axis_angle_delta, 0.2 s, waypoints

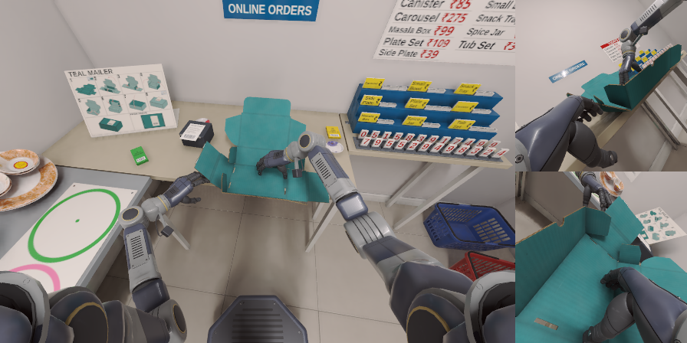R 596 -61 866, 12 -1 -99, 23 97 2, 90, tips 14 -7 124, 20 98 125, 4 98 125, -13 99 122, -28 99 105. L 515 211 872, 52 -46 -72, -54 47 -69, 75, tips 15 -3 125, 21 -91 126, 4 -96 125, -13 -91 122, -27 -90 109. Base. Head 0 50. Camera 105 1 1470, 64 0 -77, 0 -100 0

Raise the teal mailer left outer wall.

right position: -0.2 -0.3 -1.8; rotation: -0.65 0.76 0.11 1.1; gripper: 8.6; thumb: 0.1 0.4 0.1; index: 0.1 -0.1 0.1; middle: 0.0 0.0 0.0; ring: 0.0 0.0 0.0; little: 0.0 0.0 0.0
left position: 0.2 0.2 2.2; rotation: 0.67 0.74 -0.09 3.1; gripper: 8.7; thumb: 0.0 0.7 0.0; index: 0.0 -0.6 0.0; middle: 0.0 -0.8 0.0; ring: 0.0 -0.6 0.0; little: 0.0 -0.7 -0.3
base: 0.0 0.0 0.0
